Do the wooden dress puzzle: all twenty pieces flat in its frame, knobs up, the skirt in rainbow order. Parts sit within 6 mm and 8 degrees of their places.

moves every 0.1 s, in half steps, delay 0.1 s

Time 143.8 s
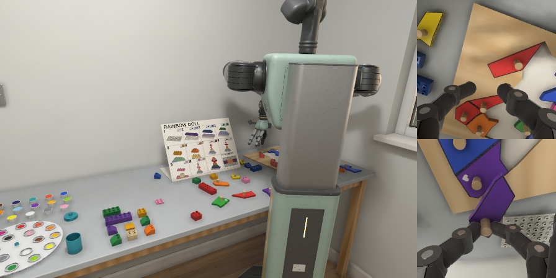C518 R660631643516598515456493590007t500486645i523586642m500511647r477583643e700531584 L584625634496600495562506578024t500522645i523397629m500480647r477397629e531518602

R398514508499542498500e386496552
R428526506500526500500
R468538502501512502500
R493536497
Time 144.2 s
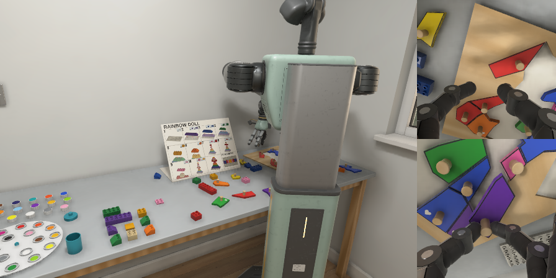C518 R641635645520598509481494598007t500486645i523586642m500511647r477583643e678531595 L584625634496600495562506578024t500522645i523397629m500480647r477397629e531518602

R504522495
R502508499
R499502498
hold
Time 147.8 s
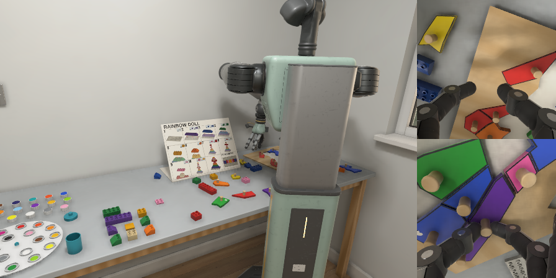C518 R642643645519598510484493598007t500486645i523586642m500511646r477583643e676537594 L578630629496600495562506578024t500522645i523397629m500480647r477397629e526519602

hold
hold
hold
hold
hold
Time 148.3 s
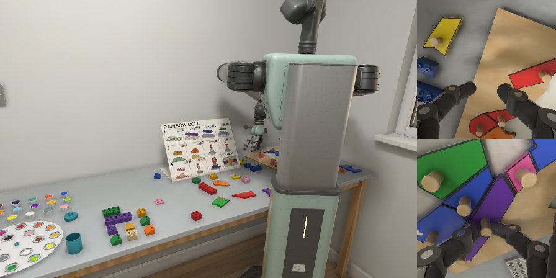C518 R642643645519598510484493598007t500486645i523586642m500511646r477583643e676537594 L577631628496600495562506578024t500522645i523397629m500480647r477397629e524520601

Lt500508503i500504503m500492502r500504503
Lt500525506i500512509m500478504r500513510
Lt500539504i500518513m500460503r500522514
Lt500544498i500523513m500459499r500523514
Li500518509m500471496r500517508
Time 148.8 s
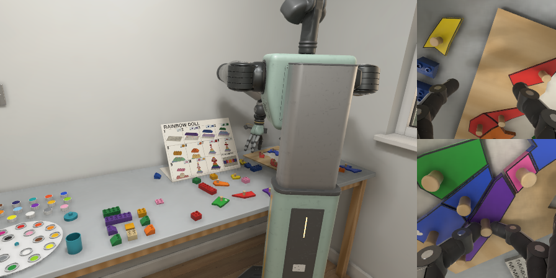C518 R642643645519598510484493598007t500486645i523586642m500511646r477583643e676537594 L577631628496600495562506578080t500548651i523411640m500451651r477413641e524520601

Lt500520495m500482496r500509504
Lt500512496
hold
Rt500504499i500504497m500493498 Lt500501498i500503500m500501499r500503500
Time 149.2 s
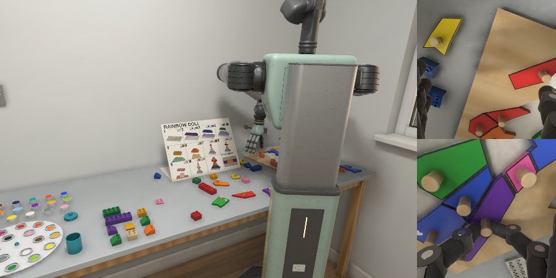C518 R642643645519598510484493598007t500486645i523586642m500511646r477583643e676537594 L577631628496600495562506578126t500574646i523425646m500427647r477426646e524520601

Rt500501499i500501499m500498499 Lt500495499i500506500m500506499r500506500
Rt500499500i500501500m500501500 Lt500492500i500509500m500508500r500508500
Lt500491500i500510500m500509500r500510500
Rt500499500m500501500 Lt500490500i500510500m500510500r500510500
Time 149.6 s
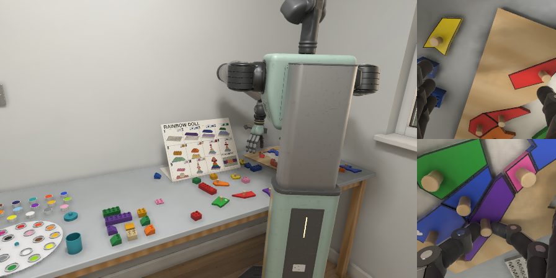C518 R642643645519598510484493598010t500485645i523585643m500512647r477583643e676537594 L577631628496600495562506578118t500569645i523434647m500434647r477433647e524520601

Rt500499500m500501500 Lt500491500i500510500m500511500r500510500
Rt500496500i500502499m500504500r500502499 Lt500493499i500511500m500511500r500510500
Rt500492500i500507495m500507500r500508495 Lt500494499i500511500m500511500r500511500
Rt500491500i500510493r500512492 Lt500494499i500511500m500511500r500512500
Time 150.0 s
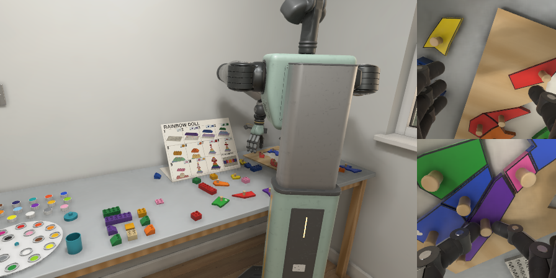C518 R642643645519598510484493598014t500483644i523588641m500515647r477584642e676537594 L577631628496600495562506578095t500559645i523447646m500447647r477446647e524520601

Rt500491500i500506496r500513492 Lt500493500i500511500m500511500r500512500
Ri500510492r500510493 Lt500491500i500512500m500511500r500512500
Ri500508493r500508494 Lt500490500i500512500m500512500r500511500
Rt500497501i500506495 Lt500490500i500512500m500512500r500511500
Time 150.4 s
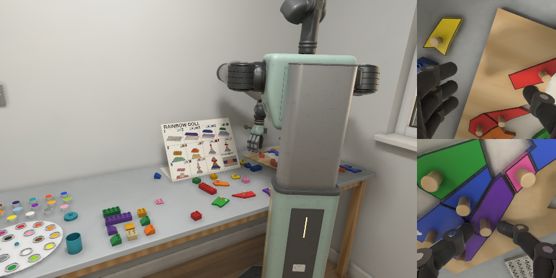C518 R642643645519598510484493598026t500476644i523597634m500520647r477598633e676537594 L577631628496600495562506578074t500551645i523460646m500460647r477461647e524520601

Ri500504496 Lt500490500i500512500m500512500r500512500
Rt500499501 Lt500490500i500512500m500512500r500512500
Rt500500501r500501499 L499500498t500490500i500511500m500511500r500511500
Ri500504496r500501499 Lt500489500i500505500m500505500r500505500
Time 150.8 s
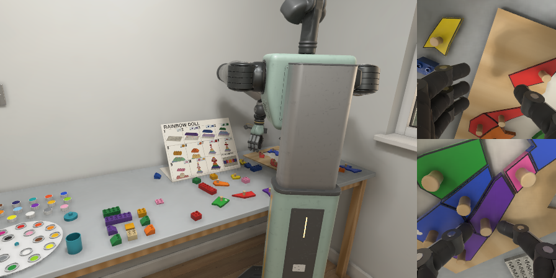C518 R642643645519598510484493598027t500475645i523599632m500520647r477602630e676537594 L577631628496600495562506578049t500540645i523474647m500474647r477474647e524520601

Rt500501501i500504496 Lt500488500i500504500m500504500r500504500
Rt500501501 Lt500488500
Rt500501501 Lt500494500i500501500m500501500r500501500
Rt500501501 Lt500497499i500503499m500503499r500503499
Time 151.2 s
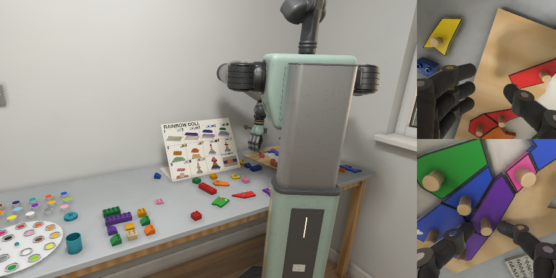C518 R642643645519598510484493598026t500476645i523599633m500520647r477601630e676537594 L577631628496600495562506578031t500528645i523479647m500479647r477479647e524520601

Rt500502500r500502498 Lt500498500i500501500m500501500r500501500
Ri500504496 Lt500495500
Lt500497500m500501500r500501500
Lt500495498i500502499m500502499r500503499
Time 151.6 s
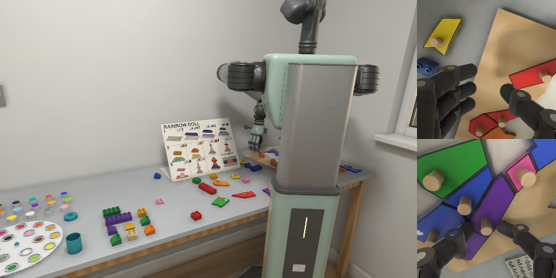C518 R642643645519598510484493598026t500476646i523598633m500520647r477601631e676537594 L577631628496600495562506578027t500524645i523480646m500480647r477480647e524520601

Ri500504496 Lt500498500i500499500m500499500r500499500
R499498498t500502499 Li500499500m500499500r500499500
R499480498 L497498499500498500500
R501458497i500504496 L493498500
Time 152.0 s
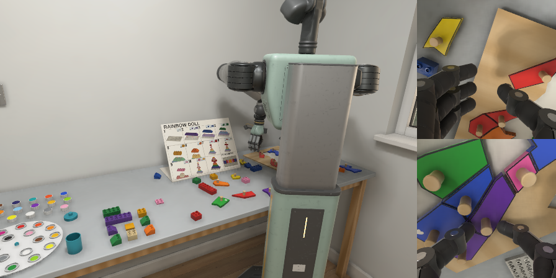C518 R642643645519598510484493598025t500478645i523598633m500520647r477601631e676537594 L577632628496600495562506578024t500522645i523480646m500481646r477481646e524520601

R502440492 L491498501500496500500
R502438477501498502500e522454500 L491498501
R505458442499492503500e540454491 L491498501500496500500
R511484405499486506500i500506494e560476478 L491500501
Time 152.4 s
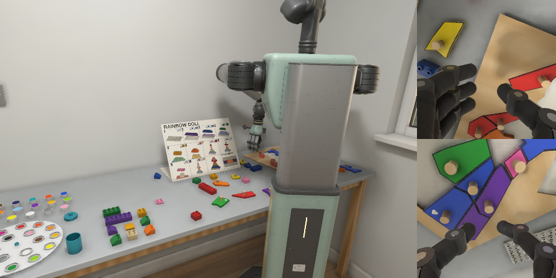C518 R642631642518598511482492598024t500478645i523598633m500520647r477601631e680530594 L575631629496600495560506579024t500522645i523480646m500480646r477480646e523520601

R514500382498480508500e577496465 L493500500502496499500
R515502372497476509500i500504496e582502457 L494498502
R514502370495474510500i500504496e577504453 L492498503500498500500
R513504368493472512500e572506449 L491498501500496500500
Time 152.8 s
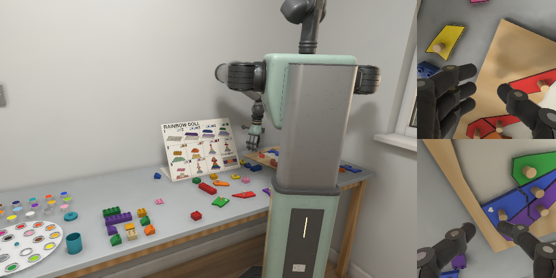C518 R645631617510599512468492594024t500478645i523599633m500520647r477601631e696527587 L574632630497600495559506581024t500522645i523480646m500480646r477480646e521520601

R514504370492470510500i500504496e568508447 L491500501500496500500
R512504371492472510500e563510446 L491498504500496500500
R512510374492476510500e559522441 L488500503500494500500
R511514384494480509500 L484500505500490500500
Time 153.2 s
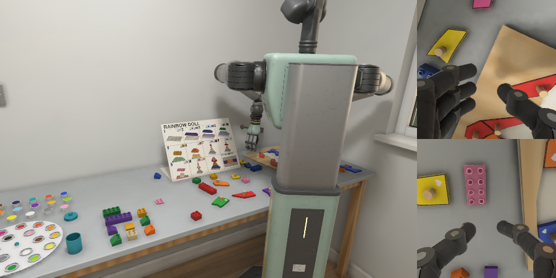C518 R648633589501600509449493586024t500478645i523598633m500520647r477601631e711528575 L572632631497600495556506583024t500522645i523480646m500480646r477480646e520520601

R508520409496484505500i500504496 L483500506500488500500
R504522440497490502500 L483500506500488500500
R501520468 L480500506500490500500
R500512488 L480500506500490500500
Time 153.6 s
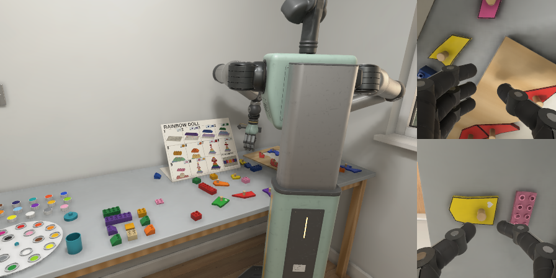C518 R650637572497600506441493580024t500478645i523598633m500520647r477601631e719534565 L569632632497600495549506587024t500522645i523480646m500480646r477480646e518521601

R499506498500500500500i500506494 L483500506500488500500
L484500505500488500500
R499498498i500504496 L483500506500488500500
Ri500504496 L482498505500490500500
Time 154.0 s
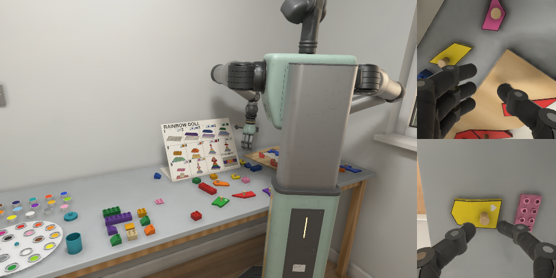C518 R650639571496600505441493580024t500478645i523599632m500520647r477601631e719535564 L565632634497600494541506591024t500522645i523480646m500480646r477480646e516522600

L482498505502490499500
Ri500504496 L484500505502488499500
L484502505500488500500
L483500506500488500500
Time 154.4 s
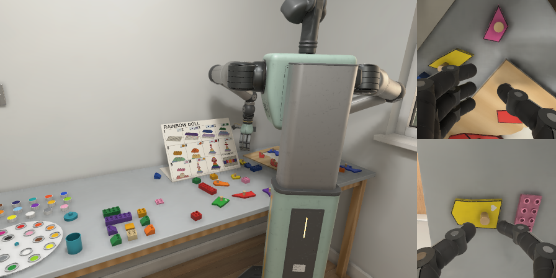C518 R650638571497600505441494580024t500478645i523598633m500520647r477601631e719535564 L562633636498600494533506594024t500522645i523480646m500480646r477480646e513522599

L483500506500488500500
Ri500504496 L483502506500488500500
L483502506500488500500
L482500505500490500500
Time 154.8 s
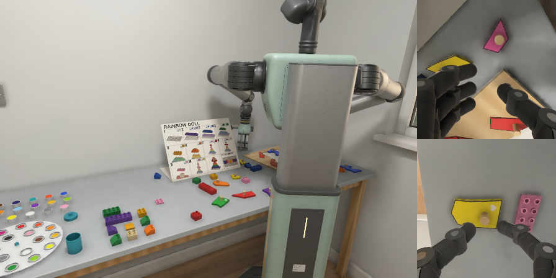C518 R650638571497600505441494580024t500478645i523598633m500520647r477601631e719535564 L558633637499600494525506597024t500522645i523480646m500480646r477480646e511523599

L482502505500490500500
Ri500504496 L483502506500488500500
Ri500506494 L484502505500488500500
L484502505500488500500
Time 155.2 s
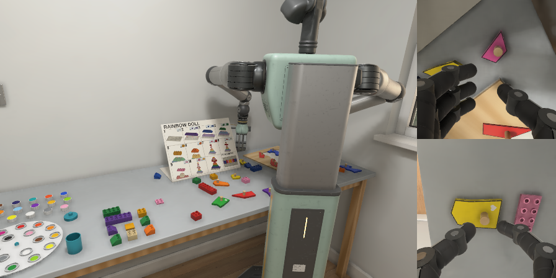C518 R650638571497600505441494580024t500478645i523598633m500520647r477601631e719535564 L555634639499600494516506598024t500522645i523480646m500480646r477480646e509524598

L482502505500488500500
Ri500504496 L480502506502488499500
L472510511502482499500
L466520514500478500500
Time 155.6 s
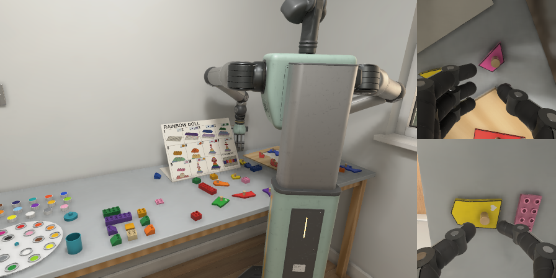C518 R650638571496600505441493580024t500478645i523599632m500520647r477601631e719535564 L551635641500600494507506600024t500522645i523480646m500480646r477480646e507525598

L476520511500486500500
L489512502500494500500
Ri500504496 L497504499
hold
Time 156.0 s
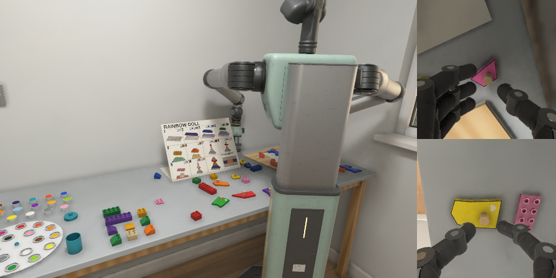C518 R650638571497600505441494580024t500478645i523598633m500520647r477601631e719535564 L547639643501600493497507600024t500522645i523480646m500480646r477480646e506528597

hold
hold
R500504500i500504496 L501502497
R501510502 L500508496
R503514501 L500516496501500502500
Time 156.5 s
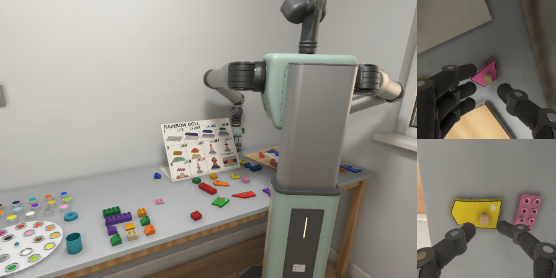C518 R650639571497600506441493580024t500478645i523598633m500520647r477601631e719535564 L547639643501600494497506600024t500522645i523480646m500480646r477480646e506528597

R502518499 L501518497
R499520498i500504496 L501520497
R499518498 L499518498
R499516498i500506494 L499516498
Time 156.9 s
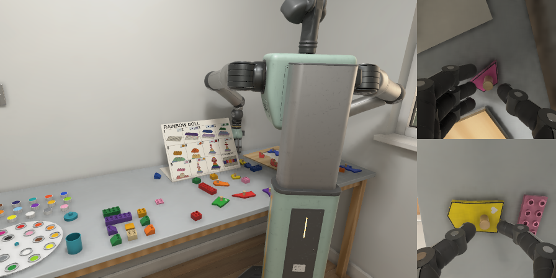C518 R650643572497600506441494580024t500478645i523598633m500520647r477601631e719537564 L547643643500600494497506600024t500522645i523480646m500480646r477480646e508531597

R499512498 L498512497
L498506497
Ri500504496
hold
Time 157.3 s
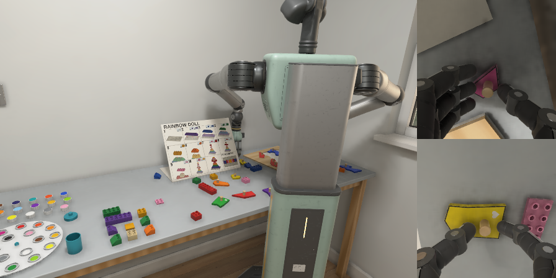C518 R650646572497600505441494580024t500478645i523599632m500520647r477601631e719538564 L547646643500600494497506600024t500522645i523480646m500480646r477480646e509533597

hold
Rt500503500m500496500
Rt500504500m500494500
Rt500504500i500504496
Rt500504500m500494500
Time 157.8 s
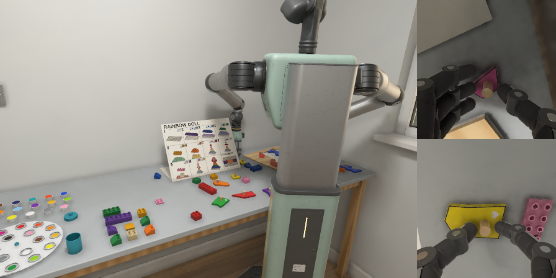C518 R650646572497600505441494580017t500481645i523598633m500516647r477601631e719538564 L547646643500600494497506600024t500522645i523480646m500480646r477480646e509533597

Rt500504500m500494500
Rt500504500m500494499r500501499
Rt500502500m500497499
Rt500502499i500504497m500495498
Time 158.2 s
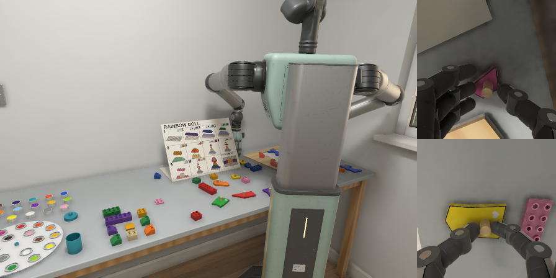C518 R650646572497600506441494580010t500484645i523598633m500511647r477601631e719538564 L547646643500600494497506600024t500522645i523480646m500480646r477480646e509533597

Rt500505498i500501500m500491496r500498502
Ri500497502r500495504
R499488498t500505498i500494505r500494505
R499468498i500495504r500494504
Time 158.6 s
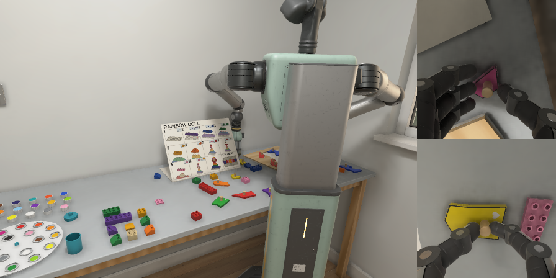C518 R650645572497600505441494580008t500484645i523596635m500510646r477597634e719538564 L547646643500600494497506600024t500522645i523480646m500480646r477480646e509533597

R498448501500494500500t500505498i500498502m500492497r500495503e504468507
R495434508500484500500i500498501r500496503e500458512
R489442519500466500500r500494504
R480466532500444500500i500498501
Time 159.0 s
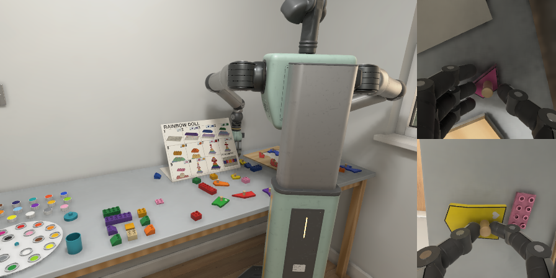C518 R649634573496600505434493575008t500485644i523591638m500510646r477592638e720533565 L547646643500600494497506600024t500522645i523480646m500480646r477480646e509533597

R477486538500430500500i500496503r500498501
R479492537500426500500i500495503r500499501
R480496532500428500500i500497502r500498501e476486530
R482498531500428500500i500500499r500499500
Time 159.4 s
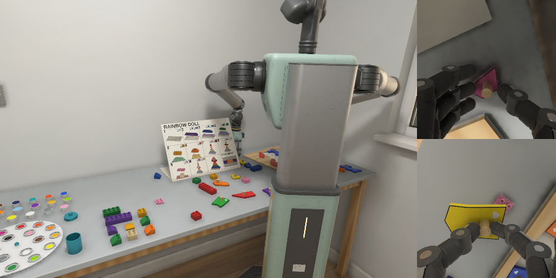C518 R645631581494600502406493533008t500485644i523587641m500510646r477588641e717529569 L547646643500600494497506600024t500522645i523480646m500480646r477480646e509533597

R483498530500426500500i500499500r500501499
R482496528500426500500i500498501r500499500
R482498528501426502500i500495502r500497501
R484498527501426502500e471490526
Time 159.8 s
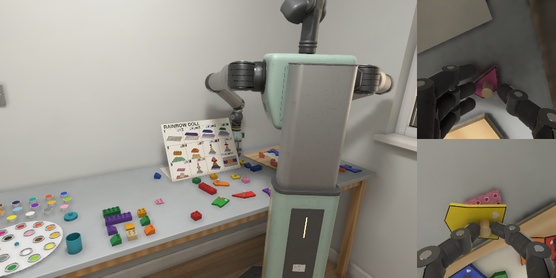C518 R641630588494600498403493478008t500485644i523586641m500510646r477586641e711527575 L547646643500600494497506600024t500522645i523480646m500480646r477480646e509533597

R484498527500426500500r500497501e466484532
R484498527502428499500e465488530
R485500524503426501500e468490525
R483500525501426502500e467486526
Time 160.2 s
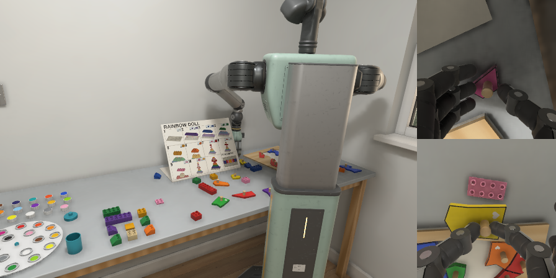C518 R638630594495600496429494430008t500485644i523582643m500510646r477582643e705524581 L547646643500600494497506600024t500522645i523480646m500480646r477480646e509533597

R483500525500426500500
R484498527500426500500
R485500529500426500500
R482500528500426500500
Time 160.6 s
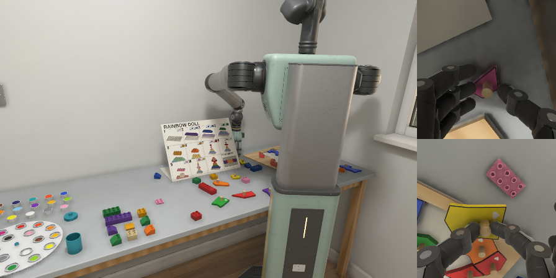C518 R634631600498600493476493403008t500485644i523582643m500510646r477582643e698522586 L547646643500600494497506600024t500522645i523480646m500480646r477480646e508533597

R481500529503426501500
R480502532503426501500e454486525
R479508535500426500500e446484527
R477512538500428500500
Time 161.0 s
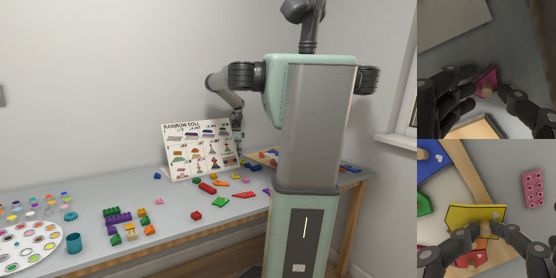C518 R630631607502600494531494405008t500485644i523582643m500510646r477582643e689519591 L547646643500600494497506600024t500522645i523480646m500480646r477480646e508533597

R483524532500442500500
R489538516501466502500
R497538502501486502500
R501524497
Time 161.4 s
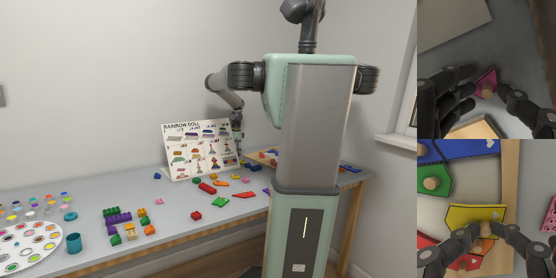C518 R627638613504600495562494422008t500485644i523582643m500510646r477582643e679520595 L547646643500600494497506600024t500522645i523480646m500480646r477480646e509533597

R501510497
hold
hold
hold
R503498501501498497500
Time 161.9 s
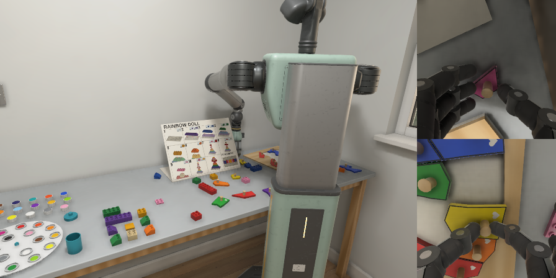C518 R627640613503600495563494422008t500485644i523582643m500510646r477582643e679522595 L547646643500600494497506600024t500522645i523480646m500480646r477480646e509532597

R503500505501496494500
R502500503501496497500
R500502500
R501504497
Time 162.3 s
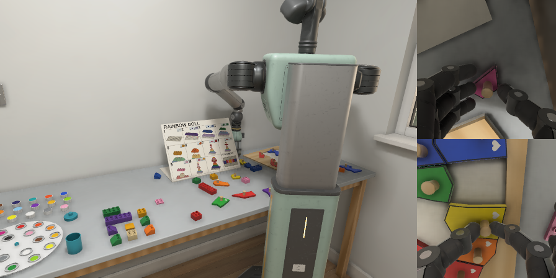C518 R627641614506600495564493424008t500485644i523582643m500510646r477582643e677522596 L547646643500600494497506600024t500522645i523480646m500480646r477480646e509532597

R501504497
R501504497
R501506497
R501506497
